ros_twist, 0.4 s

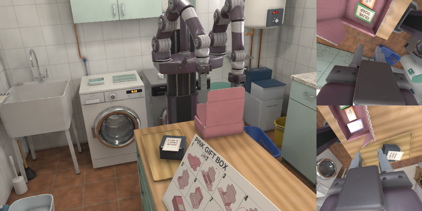R 473 -81 310, 1 1 -100, 99 -17 1, 47. L 368 170 196, -1 0 -100, -98 -19 1, 34. Base. Camera 1639 -556 746, -90 18 -39, 22 97 -6

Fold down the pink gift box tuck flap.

right_twist: {linear: {x: 0.042, y: 0.193, z: -0.031}, angular: {x: -0.01, y: 0.04, z: 0.22}}
right_gripper: {position: 0.047}
left_twist: {linear: {x: -0.050, y: -0.086, z: -0.217}, angular: {x: -0.01, y: -0.01, z: -0.48}}
left_gripper: {position: 0.034}
cmd_vel: {linear: {x: 0.000, y: 0.000}, angular: {z: 0.000}}
